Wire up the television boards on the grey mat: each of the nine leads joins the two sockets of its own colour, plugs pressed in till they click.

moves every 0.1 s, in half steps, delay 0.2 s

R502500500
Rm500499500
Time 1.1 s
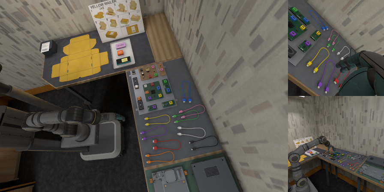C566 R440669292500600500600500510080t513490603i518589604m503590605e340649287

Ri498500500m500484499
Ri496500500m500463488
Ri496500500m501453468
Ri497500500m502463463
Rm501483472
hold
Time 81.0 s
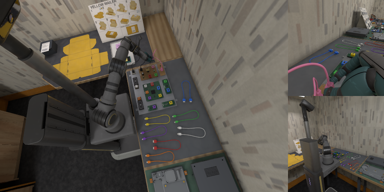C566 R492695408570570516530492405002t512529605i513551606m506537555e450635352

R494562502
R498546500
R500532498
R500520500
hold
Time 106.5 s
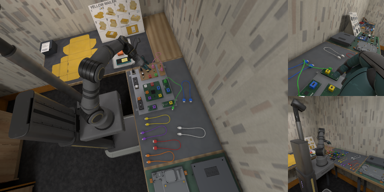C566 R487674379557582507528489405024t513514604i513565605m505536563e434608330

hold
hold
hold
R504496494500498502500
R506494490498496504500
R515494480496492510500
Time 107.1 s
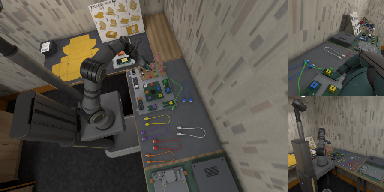C566 R489674379557582507528489405024t513514604i513565605m505536563e434608330

R523496469492486514500
R533502455487480522500
R541510445483476526500
R548516437481472532500
R550520435481470534500
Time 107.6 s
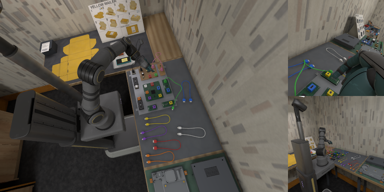C566 R492674374549587507537487408024t513514604i513565605m505536563e434606327

R552522433481470534500
R550524433481470534500
R552524433481468534500
R550526435481468534500
R552526435481468534500
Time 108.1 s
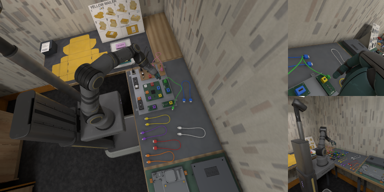C566 R501679361527596503558486419024t513514604i513565605m505536563e434604319

R550526435479468533500
R552526435479468533500
R550526435479468533500
R550526435481470534500
R550528435481470534500
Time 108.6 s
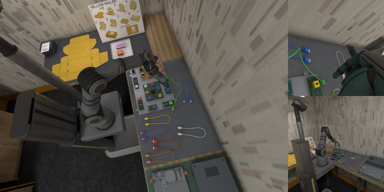C566 R510684348505600493576492436024t513514604i513565605m505536563e438604315

R548532437481470534500
R546536441481468534500
R541544449481468534500
R537554455481468532500
R533562459481470532500
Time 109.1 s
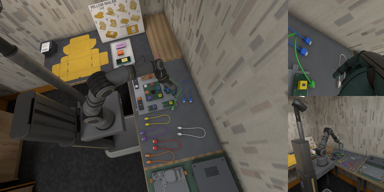C566 R519690336484596479588504453024t513514604i513565605m505536563e445607312

R529568465481470532500
R527570467481472530500
R523570473483474528500
R517564478487480522500
R512556484492486516500
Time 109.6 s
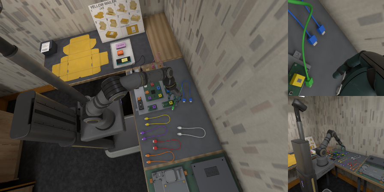C566 R524703328470588462594519471024t513514604i513565605m505536563e456616311

R506542490496492508500
R502530496
R500516498
R500508500
hold
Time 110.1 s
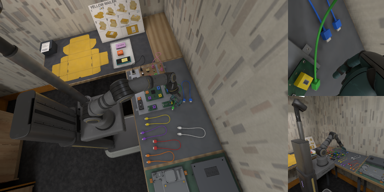C566 R526712325466583455594526477024t513514604i513565605m505536563e462623312

hold
hold
R498520496498500498500t500502500i500498500
R496538494498502496500t500504500i500495500
R496546494498502496500
R496540494t500504500i500496500
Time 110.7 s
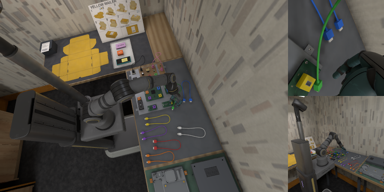C566 R526714325466583455594525477023t513514604i513564605m505536563e463623312

R498524496500500498500t500504500i500496500
Ri500496500
Rt500503500i500496500
Rt500503500i500496500
Rt500503500i500496500
